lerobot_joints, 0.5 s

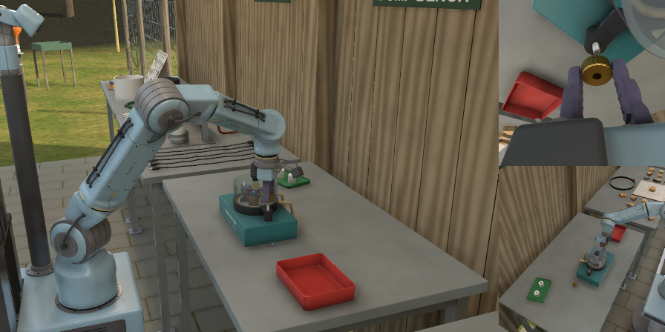R joints 38 32 55 98 -51 77 -138, 551 -8 140, 0 -1 -100, 63 78 -1, 29. Torso joints 394. Base. Camera 91 -1230 671, 30 90 -32, 95 -32 -1
{"j1.pos": 38.4, "j2.pos": 32.3, "j3.pos": 55.3, "j4.pos": 97.7, "j5.pos": -51.2, "j6.pos": 77.5, "j7.pos": -137.7, "grip.pos": 40, "t1.pos": 394.0, "forward.pos": 0.0, "left.pos": 0.0, "turn_left.pos": 0.0}

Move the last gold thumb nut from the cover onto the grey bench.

{"j1.pos": 37.6, "j2.pos": 32.4, "j3.pos": 44.2, "j4.pos": 100.3, "j5.pos": -45.2, "j6.pos": 68.7, "j7.pos": -101.3, "grip.pos": 29, "t1.pos": 393.9, "forward.pos": 0.0, "left.pos": 0.0, "turn_left.pos": 0.0}
